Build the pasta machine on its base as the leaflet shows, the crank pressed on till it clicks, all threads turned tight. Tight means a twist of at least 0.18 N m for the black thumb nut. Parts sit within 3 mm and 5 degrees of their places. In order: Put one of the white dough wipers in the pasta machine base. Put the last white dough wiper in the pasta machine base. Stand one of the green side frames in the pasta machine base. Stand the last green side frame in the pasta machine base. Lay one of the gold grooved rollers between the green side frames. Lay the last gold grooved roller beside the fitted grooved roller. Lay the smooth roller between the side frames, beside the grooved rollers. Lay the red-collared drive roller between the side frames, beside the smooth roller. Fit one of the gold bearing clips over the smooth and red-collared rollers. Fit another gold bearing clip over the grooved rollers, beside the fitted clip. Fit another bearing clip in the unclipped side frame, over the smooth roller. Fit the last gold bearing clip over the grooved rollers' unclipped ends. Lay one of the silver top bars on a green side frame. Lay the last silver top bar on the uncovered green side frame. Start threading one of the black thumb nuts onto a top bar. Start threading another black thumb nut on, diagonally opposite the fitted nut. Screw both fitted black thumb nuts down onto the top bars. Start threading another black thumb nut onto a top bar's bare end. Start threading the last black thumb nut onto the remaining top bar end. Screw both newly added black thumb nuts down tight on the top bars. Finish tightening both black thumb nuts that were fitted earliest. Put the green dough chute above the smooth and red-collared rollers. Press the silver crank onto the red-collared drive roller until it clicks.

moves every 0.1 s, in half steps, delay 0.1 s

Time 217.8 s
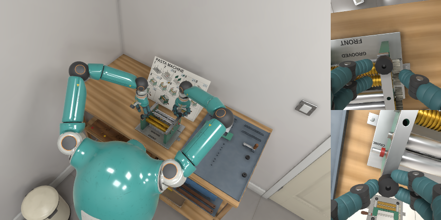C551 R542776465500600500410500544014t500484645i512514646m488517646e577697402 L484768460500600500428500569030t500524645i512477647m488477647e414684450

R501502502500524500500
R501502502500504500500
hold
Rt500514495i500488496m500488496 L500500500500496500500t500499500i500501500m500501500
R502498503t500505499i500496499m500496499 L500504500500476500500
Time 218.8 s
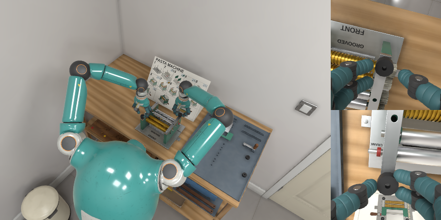C551 R542776465500600501405500532020t500481645i512518647m488519646e577698402 L484770459500600500406500535029t500523645i512477647m488477647e416681448

R501500504500388497500t500498500i500501500m500501500e504514505 L500520500500480500500
R500500503502386499500m500499500 L500522500
R498500501500386500500 L500516500
R498502501499386498500 L500506500
R497500502500386497500i500499499e501510504
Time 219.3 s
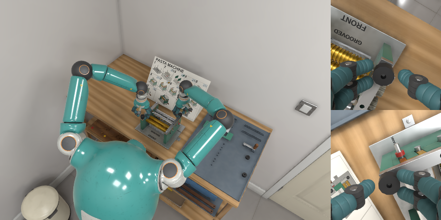C551 R542776466500600500425500434025t500478645i512521646m488521646e579703403 L484775459500600500401500517029t500523645i512477647m488477647e418682448

R497500502500388500500i500498499
R496500501500386500500i500499500
R499502498500386500500
R499500498502388499500i500498500
R497500500502388499500e501506502
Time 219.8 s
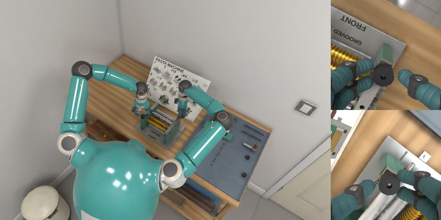C551 R541776466500600500519500402025t500478645i512521646m488520646e580707403 L484775459500600500402500517029t500523645i512477647m488477647e418682448

R497500500500388497500
R496500498499386498500
R498502497499386498500
R500500497500388500500
R500500497500388500500e505506496
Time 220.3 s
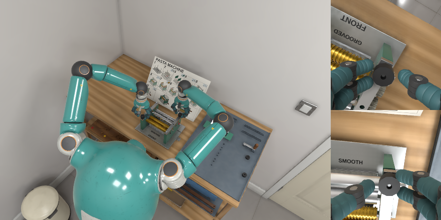C551 R541776466500600500595500467025t500478645i512520646m488521646e581709404 L484775459500600500402500517029t500523645i512477647m488477647e418682448

R500500497500386500500
R500500497502386499500i500502500m500501500
R503502498502386499500t500499500
R503500498499388498500
R502498499499388498500i500502500e503504498
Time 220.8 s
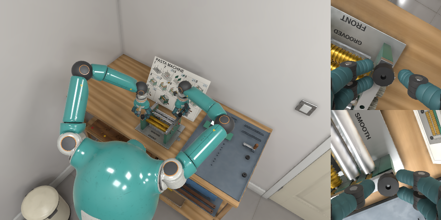C551 R541776465500600501569499573026t500478645i512521646m488521646e583713403 L484775459500600500402500517029t500523645i512477647m488477647e418682448

R502500499500388500500t500499501m500501501
R503500500500388500500
R503502500499386498500
R503500500500392497500
R503500500502432499500
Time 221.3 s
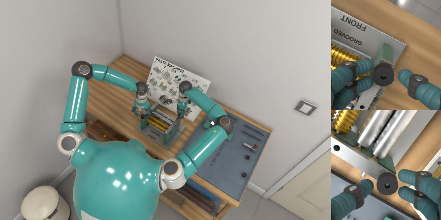C551 R542776465500600500473500596029t500477646i512522646m488522647e584716403 L484775459500600500402500517029t500523645i512477647m488477647e418682448

R500500500500476500500
hold
hold
Rt500505500i500497501m500495500 Lt500496500i500504500m500504500
R499502498500502500500t500506500i500496501 L500500500500502500500i500505500m500505500
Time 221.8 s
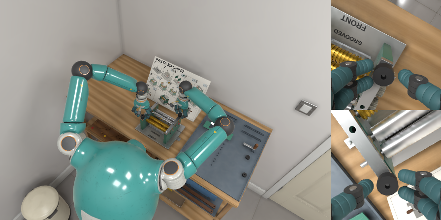C551 R542776465500600500454500589029t500477646i512522646m488522647e584716403 L484775459500600500402500517029t500523645i512477647m488477647e418682448

R500502497500504500500t500506500i500496500m500494500 Lt500496500i500505500m500505500
R502502499500510500500t500506500i500494500m500494500e500492497 L500500500500510500500t500496500i500505500m500505500
R499502498500546500500t500501500i500494500m500499500 L501502502500546500500t500496500i500505500m500505500
R497500500500586500500t500502499i500499499m500497499 L501502502500586500500t500496500i500501500m500500499
R497502500500606503500t500511495i500493497m500490496 L500502503500606500500t500495498i500504498m500504498
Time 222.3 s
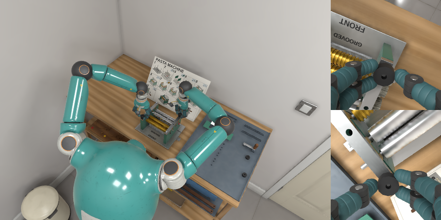C551 R541776465500600500477500597018t500483646i512517647m488519648e583715403 L484775459500600500408500540017t500518646i512483647m488483647e417684450

R498500501501610502500t500521490i500487494m500482493 L501502502501610502500t500485493i500511495m500511495
R498500501500614500500t500523489i500485494m500480492e496486501 L503500500501612502500t500478488i500519491m500520492
R498498501500614500500i500485494 L503500500500614500500t500482492i500516494m500516494
R498498501501614502500t500522489i500485494 L503500500500614500500t500484493i500513495m500513495e492524513
R500498503501614502500t500523488i500484493m500479491 L504500499500614500500
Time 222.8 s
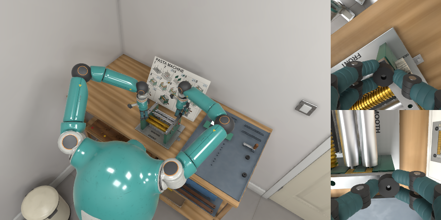C551 R541776465500600500571499570014t500485645i512515646m488517647e583712403 L484775460500600500487500599014t500516644i512485646m488484646e414692455

R500498503500614503500t500524488i500483493 L504500499500614500500
R500500503500614503500t500525487e494486502 L503500498502614499500t500483492i500515495m500514495
R500498503500612500500 L503500498502612499500t500480491i500517494m500516494e496518508
R500498503500614500500 L503500498500614500500t500484493i500514495m500513495
R501500502501614502500 L504500495500614500500t500482491i500515494m500515494
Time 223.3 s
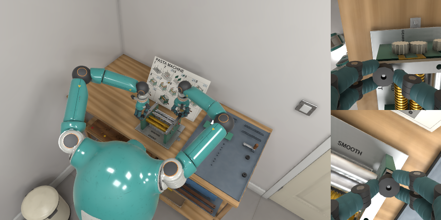C551 R541776466500600500599500484014t500485645i512515646m488517647e581709403 L485775460500600500572500569014t500515645i512484646m488484646e413697457

R501498502501614502500 L502500496500614500500t500484493i500514495m500513496
R501498502500614503500 L502500496500614500500t500482492i500516494m500515495e495516506
R501500502500614503500 L501500494499614498500t500479490i500518493m500517494
R501498502501614502500 L501500494499614498500t500477488i500520491m500520492
R500498500500614500500e493482498 L499502496500614500500e495516506
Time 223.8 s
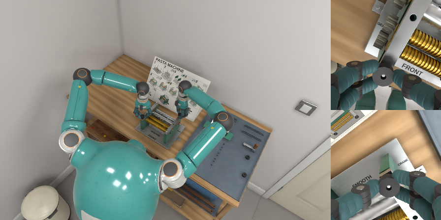C551 R541776466500600500536500407013t500486645i512515646m488517647e581707403 L485775459500600500596500472014t500515644i512484646m488484646e412703459

R502498499500612500500 L499502496502614499500
R502500499501614502500 L499500496499614498500
R500500500501614502500 L498500497499612498500
R500498500501612502500e493482498 L498502497500612500500e495514504
R499498498500614500500 L498502497500614500500
